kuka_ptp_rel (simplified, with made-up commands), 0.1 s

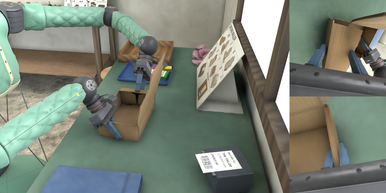R joints 70 45 -80 121 43 -84 76, 753 -126 21, 55 -1 -83, -1 -100 1, 9. L joints 79 51 -84 106 112 -55 44, 765 120 71, -1 -69 -72, -1 -72 69, 58. Torso joints 542. Base. Camera 1055 -878 650, -22 83 -51, 97 25 -1

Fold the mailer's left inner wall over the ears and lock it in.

R: GRIP(6.8)
L: PTP_REL {A1 -0.01, A2 -0.35, A3 0.00, A4 0.02, A5 -0.27, A6 0.13, A7 0.42}
L: GRIP(57.6)
